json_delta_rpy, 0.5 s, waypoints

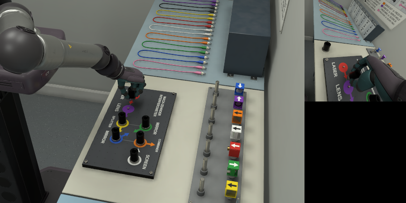R 382 103 61, 2 3 -100, 71 71 3, 18, tips 15 30 124, 24 63 125, 7 63 126, -10 42 56, -22 41 51. Base. Camera 679 -925 915, -16 75 -64, 98 22 0

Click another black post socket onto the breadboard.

{"arm": {"position": {"x": -5.6, "y": -28.5, "z": -12.2}, "rotation": {"roll": -0.1, "pitch": 0.2, "yaw": 0.0}, "grip": 0.04, "thumb": {"thumb_x": 0.8, "thumb_y": 11.9, "thumb_z": -3.4}, "index": {"index_x": -1.0, "index_y": -5.0, "index_z": -0.9}, "middle": {"middle_x": -0.3, "middle_y": -6.8, "middle_z": -2.9}, "ring": {"ring_x": -0.1, "ring_y": -0.5, "ring_z": 0.6}, "little": {"little_x": 0.6, "little_y": 0.2, "little_z": 0.7}}, "base": {"forward": -0.2, "left": 0.2, "turn_left": 0.0}}
